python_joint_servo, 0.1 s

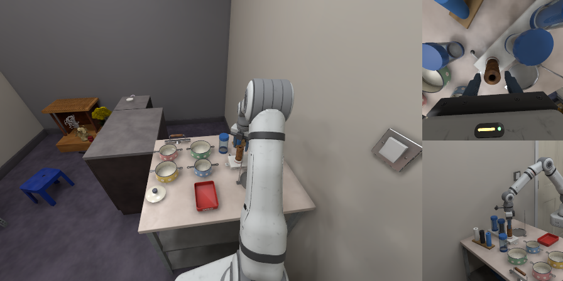R joints 23 35 91 0 54 -154, 597 -226 910, 0 0 -100, -75 -67 0, 54. Torso joints 448. Base. Camera 6 124 1491, 74 -23 -63, -30 -95 0
arm.servo_j([0.398, 0.617, 1.588, -0.002, 0.936, -2.696])
arm.gripper.move(0.054)
torso.move(0.448)
base.move(0.000, 0.000, 0.000)

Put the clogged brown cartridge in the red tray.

arm.servo_j([0.398, 0.646, 1.608, -0.002, 0.887, -2.696])
